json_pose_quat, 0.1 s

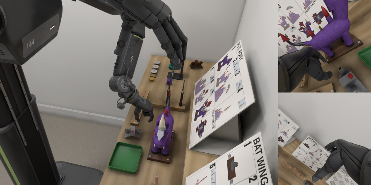R 490 -242 603, 0 0 -100, 100 0 0, 81, tips 13 -10 103, 18 89 104, 3 90 105, -11 90 102, -24 88 86. L 415 135 74, 0 0 -100, -98 -20 0, 21, tips 13 -16 104, 13 -62 105, 5 -37 62, -9 -34 56, -18 -33 50. Base. Camera 555 -587 796, -17 77 -62, 97 23 2
{"right": {"position": [0.490, -0.242, 0.603], "rotation": [0.001, -0.707, -0.707, 0.001], "gripper": 0.081, "thumb": [0.013, -0.010, 0.103], "index": [0.018, 0.089, 0.104], "middle": [0.003, 0.090, 0.105], "ring": [-0.011, 0.090, 0.102], "little": [-0.024, 0.088, 0.086]}, "left": {"position": [0.415, 0.135, 0.074], "rotation": [0.001, 0.774, -0.634, 0.002], "gripper": 0.021, "thumb": [0.013, -0.016, 0.104], "index": [0.013, -0.062, 0.105], "middle": [0.005, -0.037, 0.062], "ring": [-0.009, -0.034, 0.056], "little": [-0.018, -0.033, 0.050]}, "base": [0.000, 0.000, 0.000]}

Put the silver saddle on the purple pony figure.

{"left": {"position": [0.402, 0.130, 0.078], "thumb": [0.013, -0.015, 0.104]}}
